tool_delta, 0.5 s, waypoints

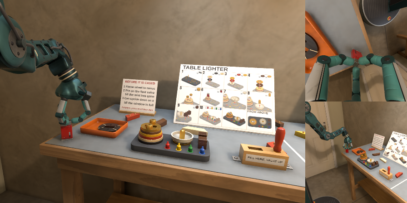R -282 240 619, -13 99 -5, -92 -14 -37, 16, tips 0 -14 136, 14 8 137, -16 9 137. Base. Camera 300, 1 24 97, 100 -4 0

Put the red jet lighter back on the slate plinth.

R513476462500499509485t500502498i491495495m509495495 B500500500
